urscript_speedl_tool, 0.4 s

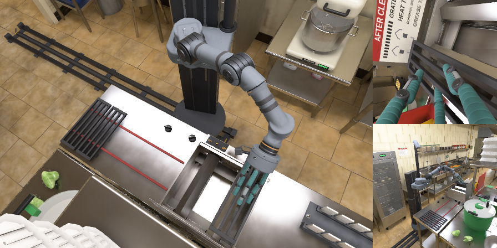R 126 952 164, -42 61 -67, -57 39 72, 47. Base. Camera 2072, -7 89 44, 100 8 0

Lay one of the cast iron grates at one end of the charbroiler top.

speedl(in_tool([0.000, 0.000, 0.000, 0.00, 0.00, 0.00]), a=5)
rq_move(180)
set_base([0.000, 0.000, 0.001])
